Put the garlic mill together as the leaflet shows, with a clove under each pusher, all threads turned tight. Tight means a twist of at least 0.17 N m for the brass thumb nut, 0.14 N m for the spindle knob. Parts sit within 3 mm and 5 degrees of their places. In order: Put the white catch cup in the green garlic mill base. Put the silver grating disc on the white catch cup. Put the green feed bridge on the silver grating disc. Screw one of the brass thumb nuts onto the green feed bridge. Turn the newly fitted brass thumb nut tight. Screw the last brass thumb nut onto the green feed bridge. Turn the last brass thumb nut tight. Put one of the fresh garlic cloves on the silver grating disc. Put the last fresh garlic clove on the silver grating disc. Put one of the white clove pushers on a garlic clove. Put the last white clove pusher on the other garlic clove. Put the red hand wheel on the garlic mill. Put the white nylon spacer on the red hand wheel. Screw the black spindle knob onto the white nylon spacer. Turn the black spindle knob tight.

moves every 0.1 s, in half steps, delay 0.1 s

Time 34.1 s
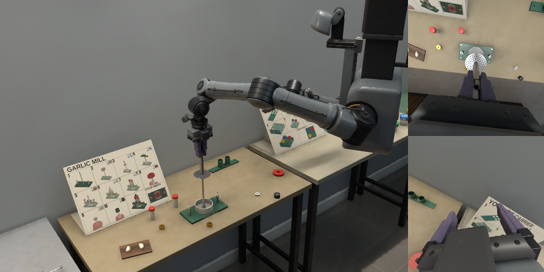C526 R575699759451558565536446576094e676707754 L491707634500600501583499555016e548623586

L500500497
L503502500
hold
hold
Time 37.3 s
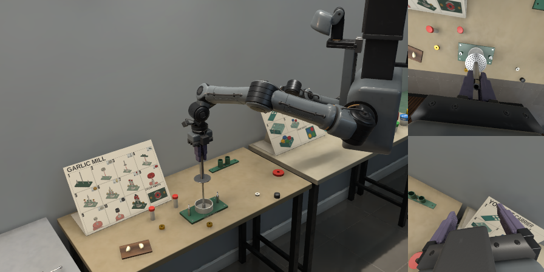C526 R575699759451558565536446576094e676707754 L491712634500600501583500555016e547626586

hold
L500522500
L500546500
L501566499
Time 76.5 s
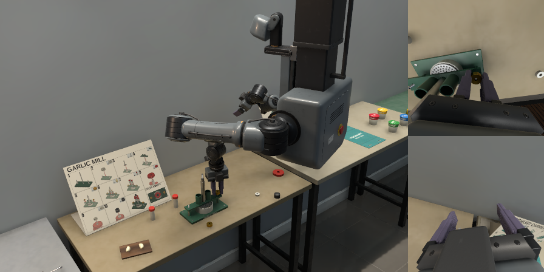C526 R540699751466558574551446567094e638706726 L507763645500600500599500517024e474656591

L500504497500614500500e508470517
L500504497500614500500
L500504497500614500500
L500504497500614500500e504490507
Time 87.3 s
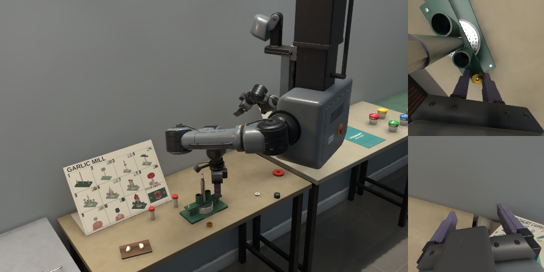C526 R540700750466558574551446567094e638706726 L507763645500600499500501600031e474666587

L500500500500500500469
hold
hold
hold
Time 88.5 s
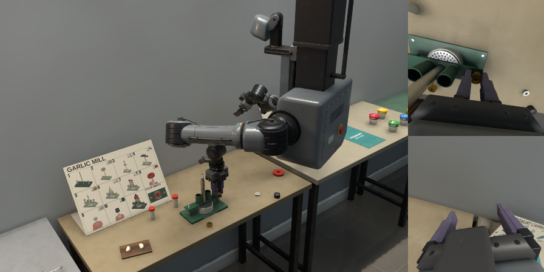C526 R540700750465558574551446567094e638706726 L507763645500600500585500553023e474660589

L500502500500614500500
L501502501500614500500
L501502501500614500500e507468520
Re499498501 L501502501500614500500
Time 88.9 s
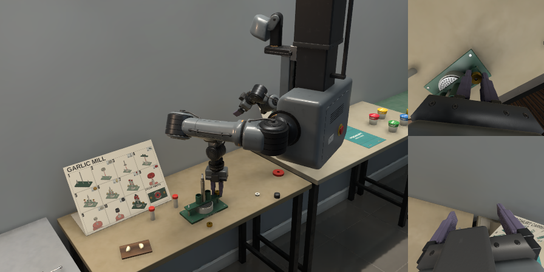C526 R540699750465558574551446567094e638706726 L507763645500600500595500470023e475654592

L501502501500612500500
L501502501500612500500e503490506
L503502500500614500500
L503502500500614500500
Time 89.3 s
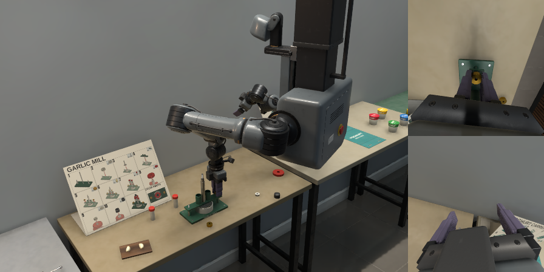C526 R540699750465558574551446567094e638706726 L507763645500600500539500408022e476648595

L503502500500604500500
L503502500500564500500
L503502500500522500500
L503502500500504500500
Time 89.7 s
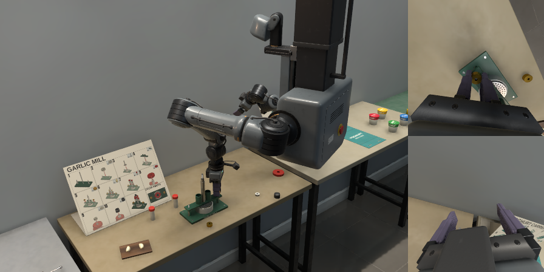C526 R540699750466558574551446567094e638706726 L507763645500600500478500402022e478644598

hold
L504502499500500500510
L504502499501500499509
hold
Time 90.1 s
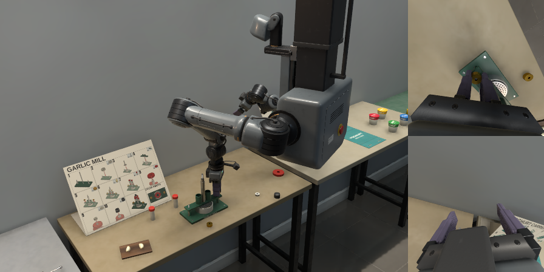C526 R540699751465558574551446567094e638706726 L507763645500600500477500403022e478644599

L503502500500498500500
L500502500
hold
L500500500500494500500
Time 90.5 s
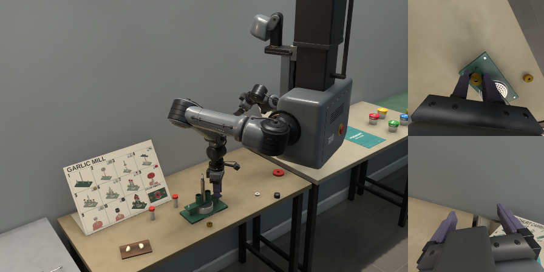C526 R540699751466558574551446567094e638706726 L507764645500600500478500402031e478644598

L501500499500464500500
L501500499501430499500
L501500499501406499500
L499500499500394500500
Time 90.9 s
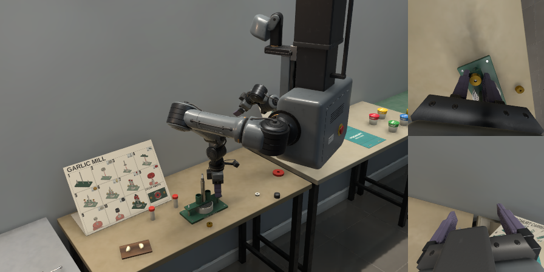C526 R540699750466558574551446567094e638706726 L507764645501600501515500401031e477647596

L499500501500388500500
L501502501500388500500
L500502500500388500500
L500500500500388500500e495526486
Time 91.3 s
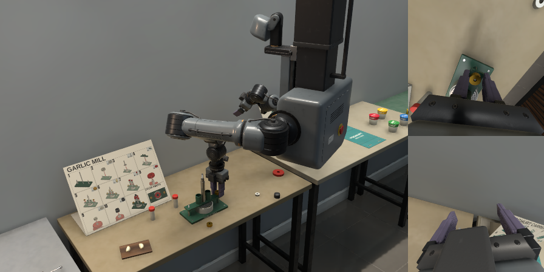C526 R540699750466558574551446567094e638706726 L507764645500600501584500446031e475654592

L500500500500386500500
L500500500500386500500
L500500500499388499500e498524489
L500500500500388500500
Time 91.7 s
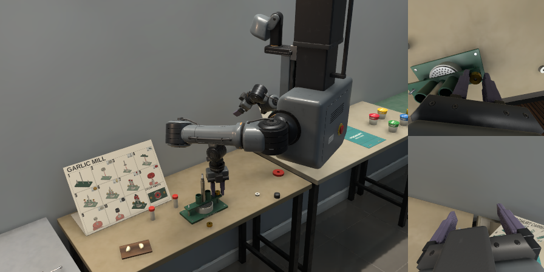C526 R540700750466558574551446567094e638706726 L507764645500600501596500529031e474660589

L500500500500386500500
L500500500500386500500
L500500500500388500500e500508497
L500500500500396500500e499492501
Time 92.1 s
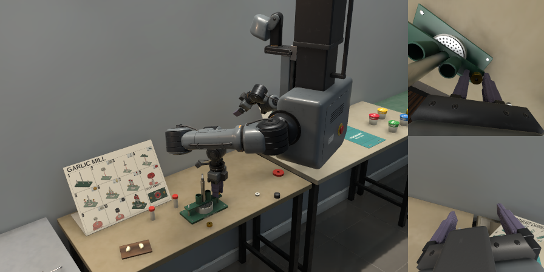C526 R540699750466558574551446567094e638706726 L507764645500600500539500592031e474666586

L500500500500436500500
L503500500499478499500
hold
L500500500
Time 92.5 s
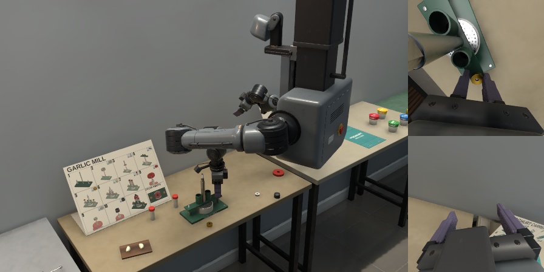C526 R540699750466558574551446567094e638706726 L508764645500600500500500600031e474666587

L499500501500502500469
hold
L500500500
hold
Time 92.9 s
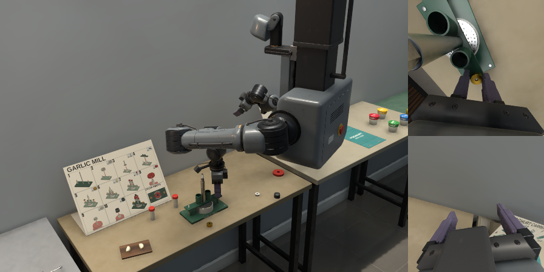C526 R540699750466558574551446567094e638706726 L507764645500600500501500600025e474666587

hold
hold
L500500497500506500500
L499500499500536500500
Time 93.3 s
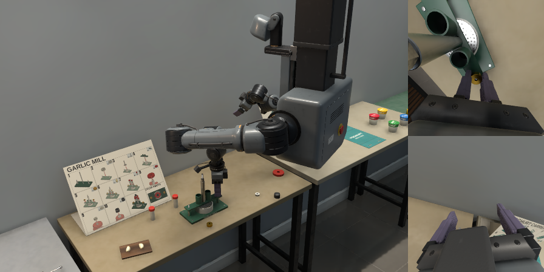C526 R540699751466558574551446567094e638706726 L507764645500600500502500600024e474666587

L496498498501570501500e501478510
L496498498501594501500
L496498498500606503500
L497498500500612503500
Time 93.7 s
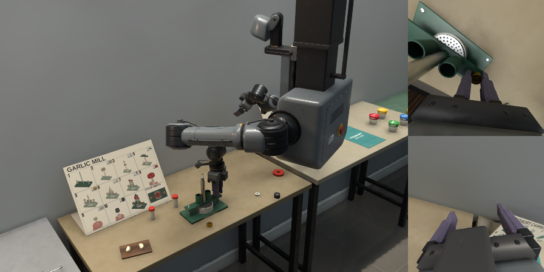C526 R540700751466558574551446567094e638706726 L507764645500600500555500584024e474662588

L497498500500614500500e502470511
L497498500500612500500
L499498501500612500500
L499498501500614500500e505468517
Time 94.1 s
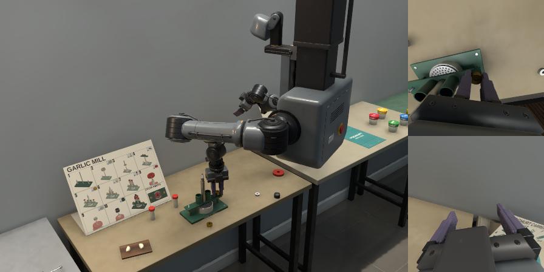C526 R540700750466558574551446567094e638705726 L507764645500600500600500502024e474655592

Re497506500 L499498501501614501500
L500498503501614501500
L501498501499614501500
L501500501499612501500e505488512
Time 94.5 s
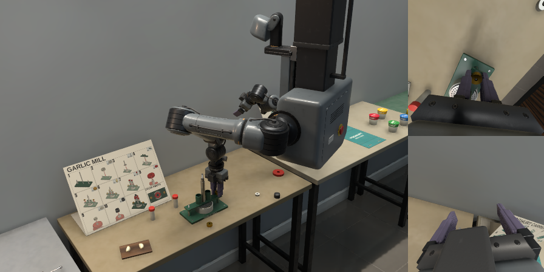C526 R540700750465558574551446567094e638706726 L507764645500600500573500432024e475650594

L501500501500612500500
L503500500500614500500
L503500500500606500500
L501500499500564500500
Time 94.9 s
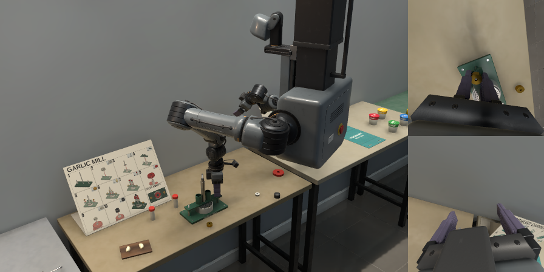C526 R540700750466558574551446567094e638705726 L507764645499600500496500400024e477646598

L501500499500522500500
hold
hold
L503498497500500500510
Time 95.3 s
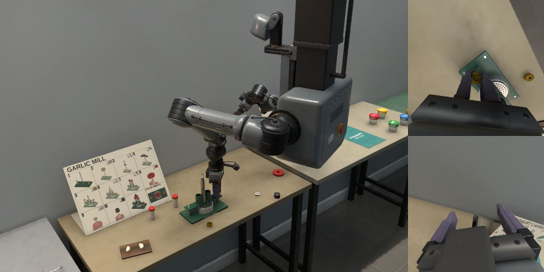C526 R540699751466558574551446567094e638706726 L507764645499600500477500403024e478644599

L503498497500500500508
hold
hold
L499500501500492500500
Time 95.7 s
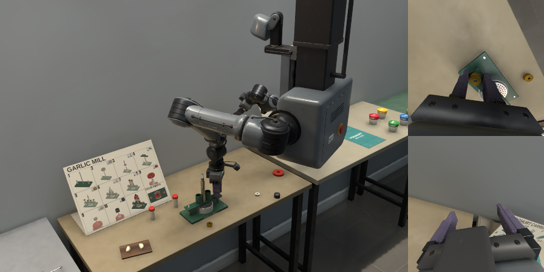C526 R540699750466558574551446567094e638706726 L507764645500600500477500403034e478644599

L500500500501462499500
L503500497501430499500
L503500497499406499500
L500500500499392499500
